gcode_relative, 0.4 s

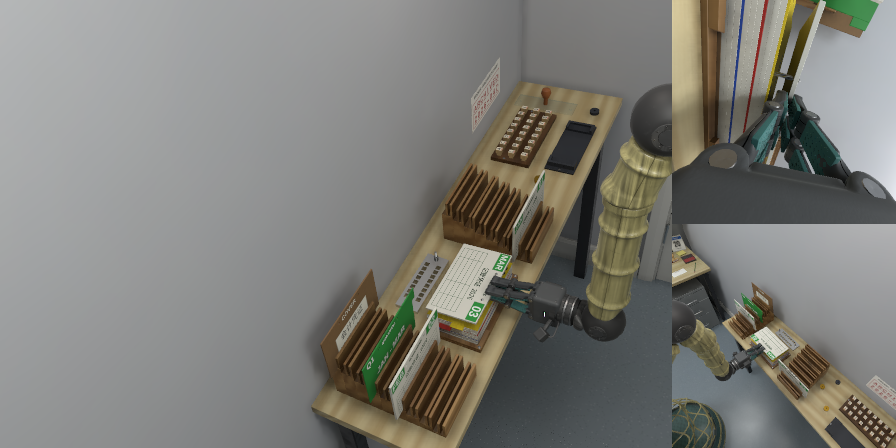R 726 -140 86, 100 -2 -5, 5 0 100, 5. Base. Camera 367 791 1317, 46 -55 -70, -85 -49 -17

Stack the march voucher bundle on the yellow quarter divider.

G91 G1 X0.3 Y0.0 Z-2.7 A0.1 B1.0 C0.0 S0.0
